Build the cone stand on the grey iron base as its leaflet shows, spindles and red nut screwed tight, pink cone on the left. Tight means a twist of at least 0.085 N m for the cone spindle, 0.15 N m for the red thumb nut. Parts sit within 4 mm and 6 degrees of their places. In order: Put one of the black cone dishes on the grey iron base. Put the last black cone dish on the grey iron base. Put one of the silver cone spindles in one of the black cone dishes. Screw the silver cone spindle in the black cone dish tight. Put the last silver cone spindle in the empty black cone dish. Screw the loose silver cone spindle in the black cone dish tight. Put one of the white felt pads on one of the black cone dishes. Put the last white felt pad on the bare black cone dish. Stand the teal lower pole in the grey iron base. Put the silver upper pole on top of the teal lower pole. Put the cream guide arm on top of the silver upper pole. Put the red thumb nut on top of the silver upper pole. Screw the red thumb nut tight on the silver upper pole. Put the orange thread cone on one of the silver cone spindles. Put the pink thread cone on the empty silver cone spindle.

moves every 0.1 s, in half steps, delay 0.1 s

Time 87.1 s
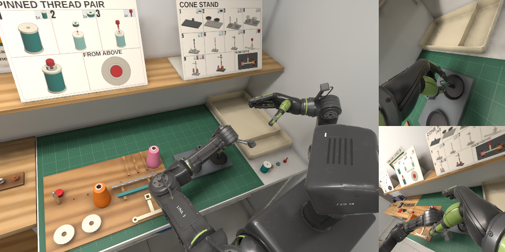C544 R586626402417542462458500591096t515488623i521606624m504606625r487607622l472604602e670675399 L568698415500600501479500402005t507468625i523441626m507455569r490458561l478459556e508666340

Lt507499499i494502499
Lt503491498i499509498
Lt502486497i502514497
Lt498488498i502514497
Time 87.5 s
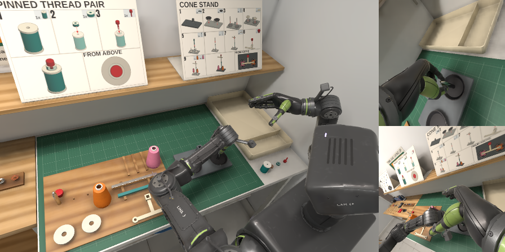C544 R586626402417542462458500591096t515488623i521606624m504606625r487607622l472604602e670675399 L568698415500600501479500402003t516467624i516442625m507455569r490458561l478459556e508666340

hold
Lt498488497i502513496
Li503513496
Lt499487496i504513495
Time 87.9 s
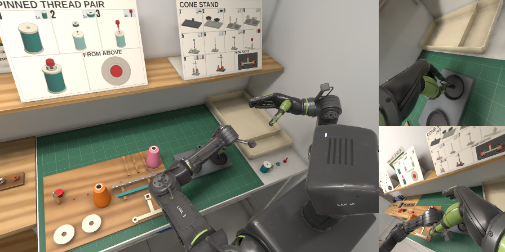C544 R587626402417542462458500591096t515488623i521606624m504606625r487607622l472604602e670675399 L568698415500600501479501402002t514467625i516443626m507455569r490458561l478459556e508666340

Lt499486497
Lt499485497i503513495
Li501513496
Li500513496
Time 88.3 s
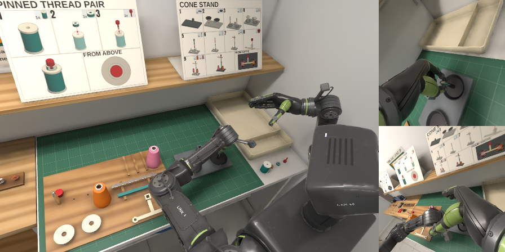C544 R586626402417542462458500591096t515488623i521606624m504606625r487607622l472604602e670675399 L568698415500600501479500402000t510465625i522445626m507455569r490458561l478459556e508666340

Lt496497500i502502500
Lt495500500i504500500
Lt495501500i505498500
Lt499503500i502497500
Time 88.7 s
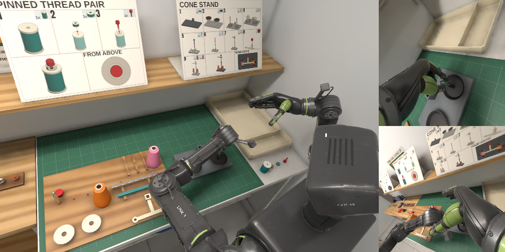C544 R587626402417542462458500591096t515488623i521606624m504606625r487607622l472604602e670675399 L568698415500600501479500402000t504464625i526446626m507455569r490458561l478459556e508666340

Lt504506500i497494500
Lt510506500i491493500
Lt512505500i489495500
Lt509501499i492500499
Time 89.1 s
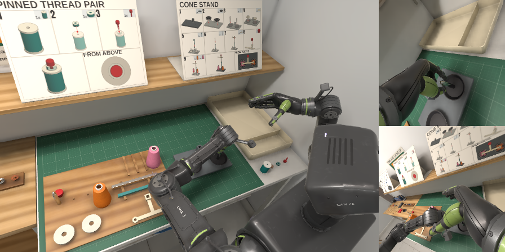C544 R586626402417542462458500591096t515488623i521606624m504606625r487607622l472604602e670675399 L568698415500600501479500402007t510469625i521439626m507455569r490458561l478459556e508666340

Lt504494498i497507498
Lt502488497i501513497
Lt501486497i502514497
Lt498488498
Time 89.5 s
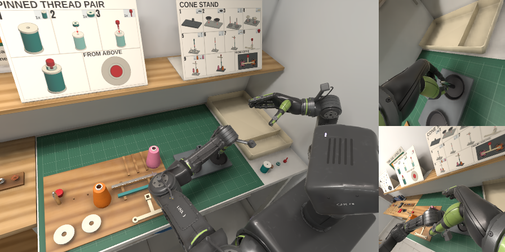C544 R586626402417542462458500591096t515488623i521606624m504606625r487607622l472604602e670675399 L568698415500600501479501402003t516467624i516442625m507455569r490458561l478459556e508666340

hold
Lt498488497i503513496
Lt498487496i504513495
hold
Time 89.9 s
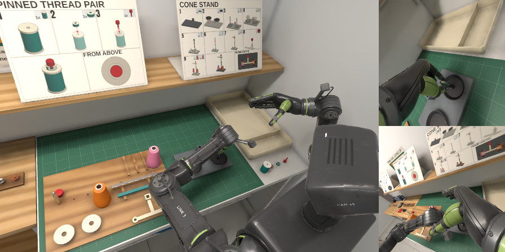C544 R587626402417542462458500591096t515488623i521606624m504606625r487607622l472604602e670675399 L568698415500600501479501402002t514466625i517443626m507455569r490458561l478459556e508666340

Lt498486497i503514496
Lt500486497
Lt501485497
Li499512495
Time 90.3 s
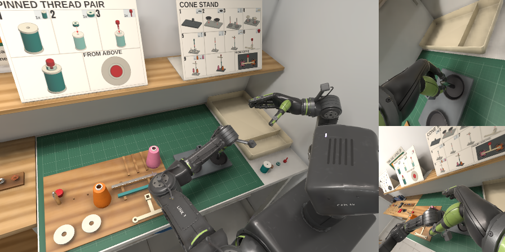C544 R587626402417542462458500591096t515488623i521606624m504606625r487607622l472604602e670675399 L568698415500600501479501402000t509465625i523446626m507455569r490458561l478459556e508666340

Lt496498500i503500500
Lt494501500i505498500
Lt496502500i503496500
Lt501504500i499494500
